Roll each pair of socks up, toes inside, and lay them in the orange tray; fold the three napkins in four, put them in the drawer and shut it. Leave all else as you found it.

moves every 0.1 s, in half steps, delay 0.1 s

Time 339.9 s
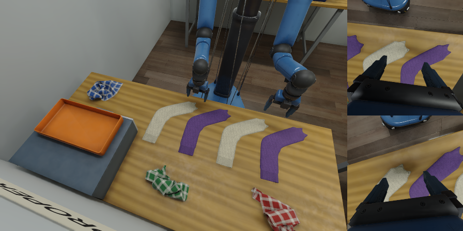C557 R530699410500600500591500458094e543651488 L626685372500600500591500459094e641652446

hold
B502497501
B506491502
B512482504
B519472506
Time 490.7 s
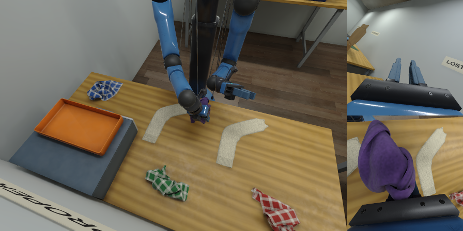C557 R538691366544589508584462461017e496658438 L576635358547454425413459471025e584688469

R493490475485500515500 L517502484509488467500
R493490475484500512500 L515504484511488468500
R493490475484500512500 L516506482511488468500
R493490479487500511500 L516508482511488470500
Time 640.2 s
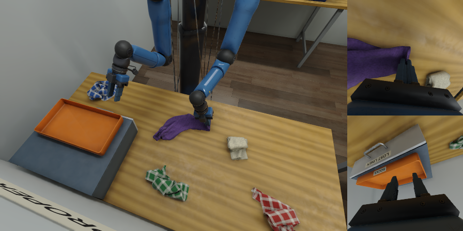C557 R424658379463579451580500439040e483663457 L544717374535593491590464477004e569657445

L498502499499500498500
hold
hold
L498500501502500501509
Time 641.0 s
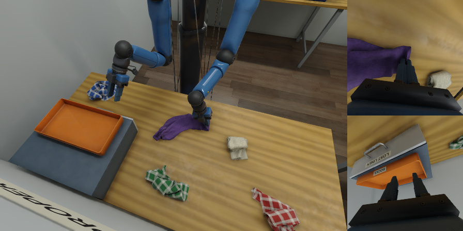C557 R424658379463579451580500439040e483663457 L543717374534594491591465477009e569656445

L491494504503500511516
L489494503503500511500
L487496502503500511510
L482498503502500513500
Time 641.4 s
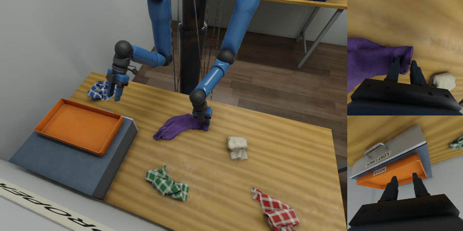C557 R424658380463579451580500439040e483663457 L541716375526596494593473476036e569657445

L482498505504500514508
L484498506504500514500
L484498504502500513504
L484498504503500511500
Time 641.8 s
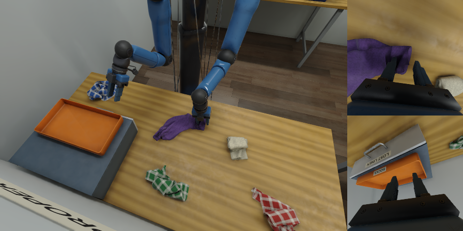C557 R424658379463579451580500439040e483663457 L537715376516599496595483475050e570657445

L484496504503500511500
L487492502503500511500
L493486502503500511500
L502478501503500511500
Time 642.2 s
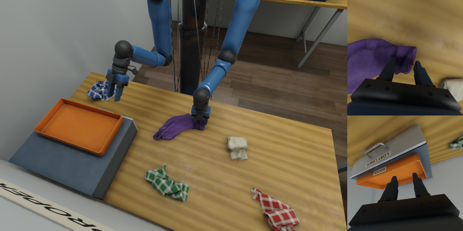C557 R424658379463579451580500439040e483663457 L534714376508600498597492475050e571657445

L513474498503500511497
L526478495502500513500
L536484492502500513500
L538490490503500511500
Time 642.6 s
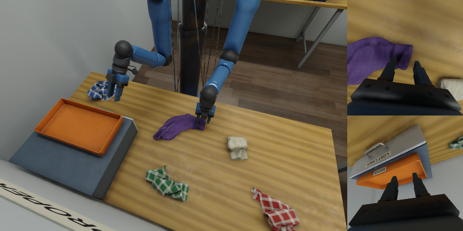C557 R424658379463579451580500439040e483663457 L538709375498600500597502475047e574658446

L536496492504500509500
L525500493503500505500
L514500496501500502500
L507500498499500502497
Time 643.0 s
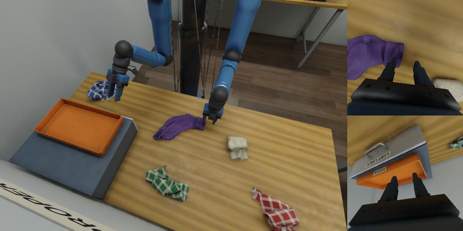C557 R424658379463579451580500439040e483663457 L544708374492600502596508475047e578659446

hold
hold
hold
hold
